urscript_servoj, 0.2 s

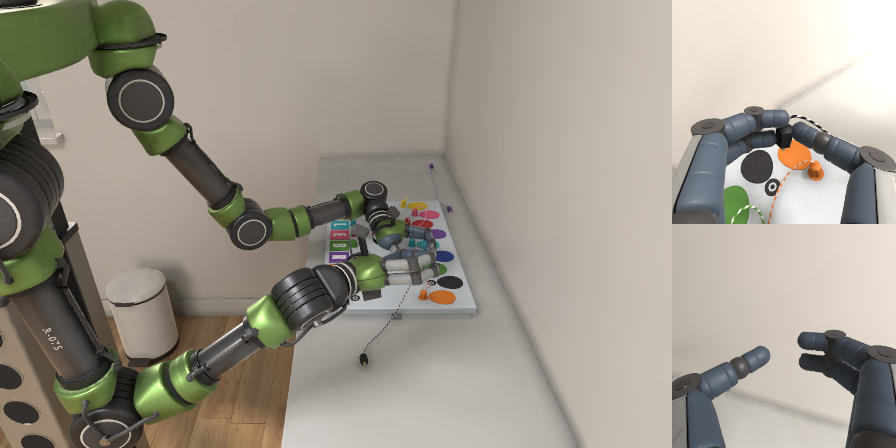R joints -15 -1 123 41 -46 33, 630 -39 1178, 98 12 18, 4 -93 36, 25, tips 0 -21 130, 12 21 131, -12 21 130. L joints 25 22 72 73 -104 -6, 680 257 986, 78 -61 -17, -63 -73 -27, 7, tips 0 15 129, 12 -4 130, -12 -13 130. Torso joints 648. Base. Camera 489 -714 1629, -3 87 -50, 100 2 -3
servoj([-0.2635, -0.0098, 2.1425, 0.7147, -0.8111, 0.5738]) # right
rq_move(204) # right
set_thumb([0.000, -0.021, 0.130]) # right
set_index([0.012, 0.021, 0.131]) # right
set_middle([-0.012, 0.021, 0.130]) # right
servoj([0.4425, 0.3811, 1.2642, 1.2736, -1.8211, -0.1042]) # left
rq_move(242) # left
set_thumb([0.000, 0.015, 0.129]) # left
set_index([0.012, -0.004, 0.130]) # left
set_middle([-0.012, -0.013, 0.130]) # left
set_torso([0.648])
set_base([0.000, 0.000, 0.0000])

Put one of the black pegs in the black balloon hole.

set_thumb([0.000, -0.022, 0.130]) # right
servoj([0.4543, 0.5157, 0.9559, 1.2127, -1.8260, -0.0964]) # left
rq_move(255) # left
set_thumb([0.000, 0.011, 0.127]) # left
set_index([0.012, -0.002, 0.129]) # left
set_middle([-0.012, -0.010, 0.129]) # left
set_base([0.000, 0.000, -0.0003])
